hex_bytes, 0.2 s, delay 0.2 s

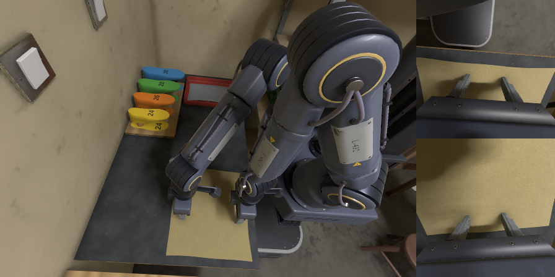R -16 641 223, 0 100 0, -5 0 -100, 66. L 164 641 214, 0 100 0, -5 0 -100, 66. Base. Camera 1414, 8 78 62, 100 -10 0

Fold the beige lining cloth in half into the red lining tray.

7FF7FF80380080080065A8007FF8007F180380E66F800800800
